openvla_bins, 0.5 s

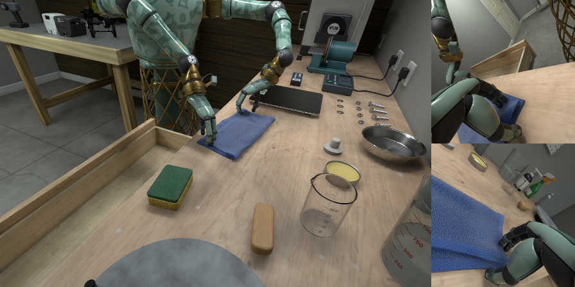R -25 -22 637, -1 86 51, 41 47 -78, 41, tips 13 12 104, 18 66 105, 3 67 105. L 109 -116 785, -11 83 54, 89 -16 42, 42, tips 13 -12 104, 18 -67 105, 3 -67 105. Camera 1245, 4 -82 -57

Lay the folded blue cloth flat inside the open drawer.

128 130 130 128 128 128 127 128 130 128 128 127 128 128 126 128 128 131 131 128 128 128 127 128 126 128 128 130 128 128 130 128
